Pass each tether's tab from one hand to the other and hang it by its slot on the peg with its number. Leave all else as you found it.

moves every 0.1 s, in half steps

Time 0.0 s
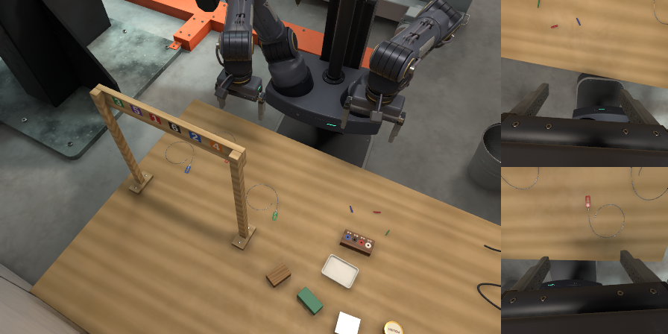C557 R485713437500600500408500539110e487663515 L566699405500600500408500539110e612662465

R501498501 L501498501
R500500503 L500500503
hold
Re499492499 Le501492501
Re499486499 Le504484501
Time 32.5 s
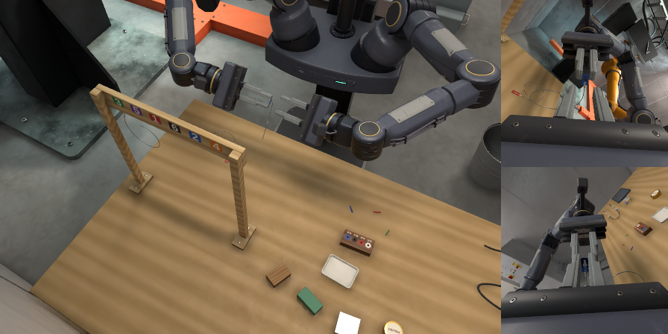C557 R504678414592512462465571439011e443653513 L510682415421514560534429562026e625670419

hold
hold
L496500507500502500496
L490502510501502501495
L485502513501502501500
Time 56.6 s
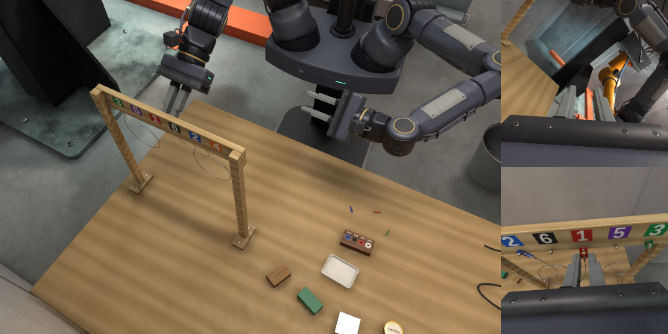C557 R447664389460557428413499549011e496610503 L525677414416506554534429562026e641668424

R498498496
R498500496
R497500497
R497498497
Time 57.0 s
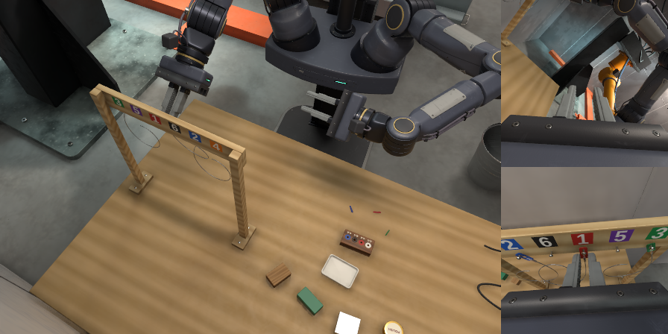C557 R447664388460557428413499549011e496611502 L525677414416506554534429562026e641668424

hold
R499500501
R500502503
R500506503
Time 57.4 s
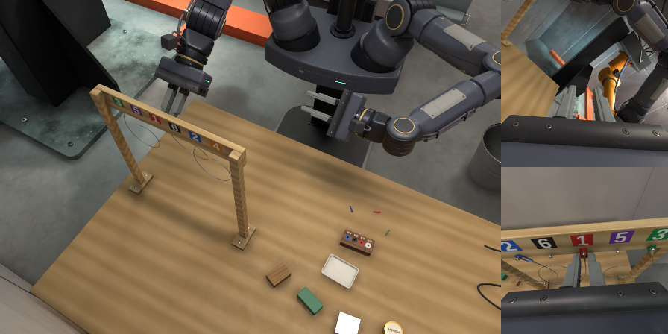C557 R447665387460557428413499549011e496611501 L525677414416506554534429562026e641668424

R502506504
R502506504
hold
hold
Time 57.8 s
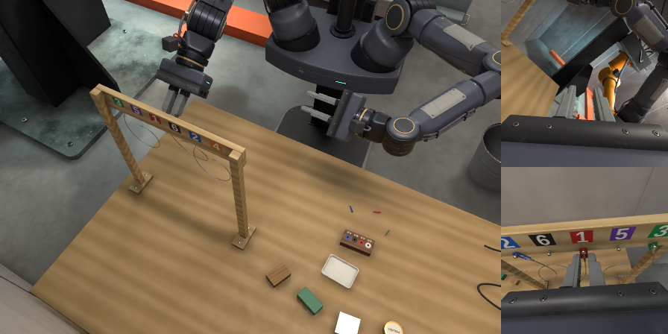C557 R447666388460557428413499549011e496611501 L525677414416506554534429562026e641668424

hold
R500500503500500500519
hold
hold
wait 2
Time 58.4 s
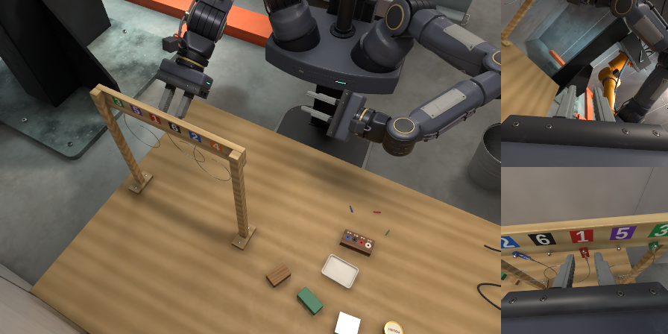C557 R447666387460557428413499549030e496612501 L525677414416506554534429562026e641668424

hold
hold
hold
hold
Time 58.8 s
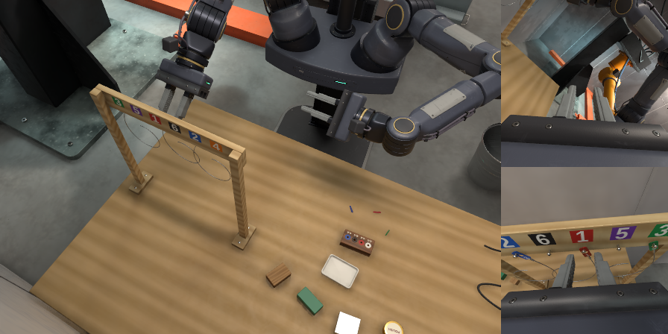C557 R447666388460557428413499549030e496612501 L525677414416506554534429562026e641668424

hold
hold
hold
R499498504
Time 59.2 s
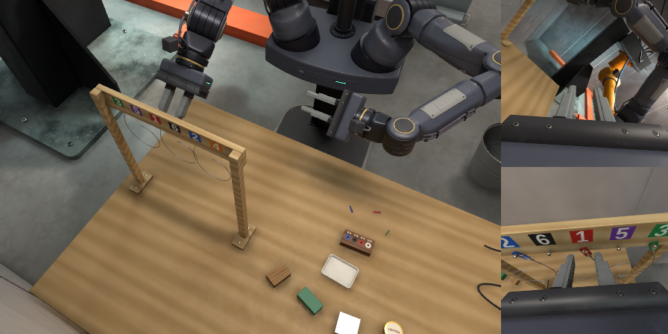C557 R447666388460557428413499549030e496612501 L525677414416506554534429562026e641668424

R503498514
R512498528500500500507
R527498550
R537498569500500500513
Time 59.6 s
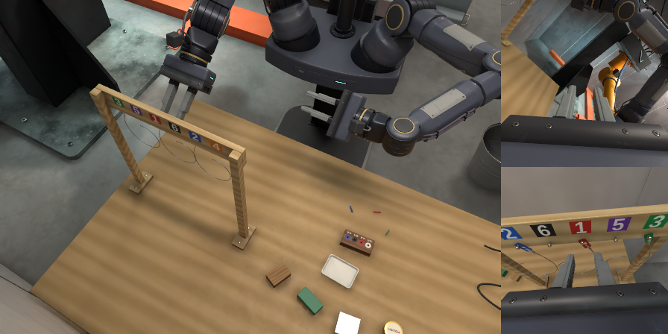C557 R449666393460557428413499549030e498609506 L525677414416506554534429562026e641668424

R543498580
R541498579501500499505
R531498558
R518500539500502500500
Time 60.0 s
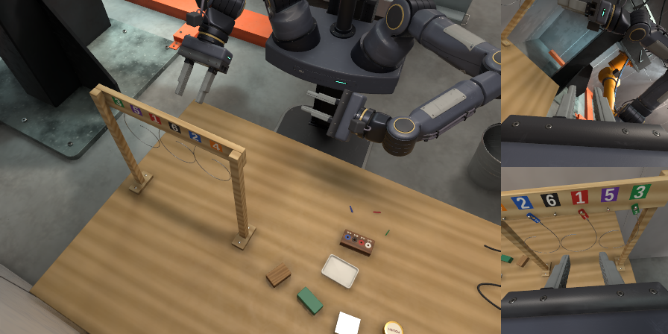C557 R458666407460557428412500548045e504603519 L526677414416506554534429562026e641668424

R508500518
hold
hold
hold
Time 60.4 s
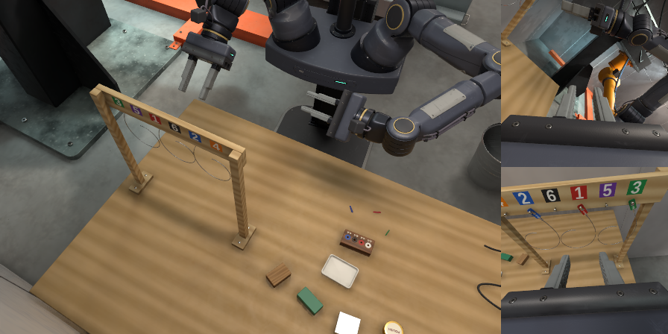C557 R459666409459557429413500549045e506602520 L525677414416506554534429562026e641668424

hold
hold
hold
hold
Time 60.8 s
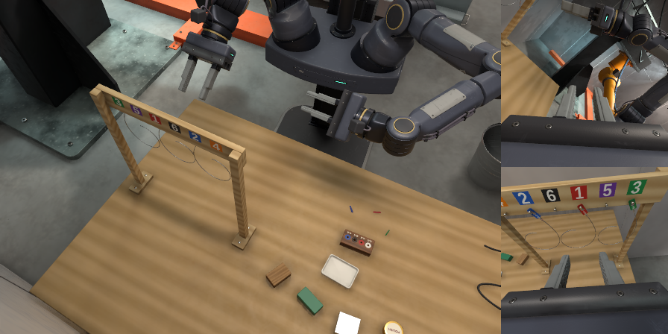C557 R459666409459557429413499549045e506602520 L525677414416506554534429562026e641668424

hold
hold
hold
hold
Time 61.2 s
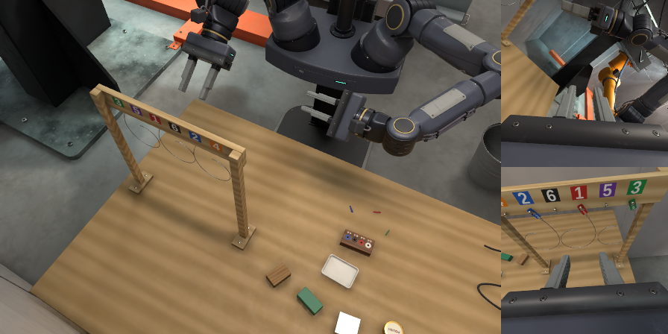C557 R459666409459557429413499549045e506602520 L525677414416506554534429562026e641668424

done
